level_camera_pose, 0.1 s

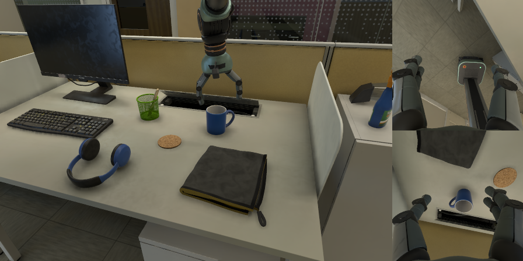R 66 318 731, 11 99 13, -99 10 7, 102, tips 0 -61 146, 12 59 147, -12 59 147. L -893 287 517, 0 100 0, 89 0 45, 126, tips 0 75 145, 12 -74 147, -12 -74 147. Camera 1272, -2 52 86, 100 3 0
R516579433511599513401510507102t500500500i500500500m500500500 L277572379500600500589500545126t500500500i500500500m500500500

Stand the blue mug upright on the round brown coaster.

R514577439515597522404509525091t500499500i500501500m500501500
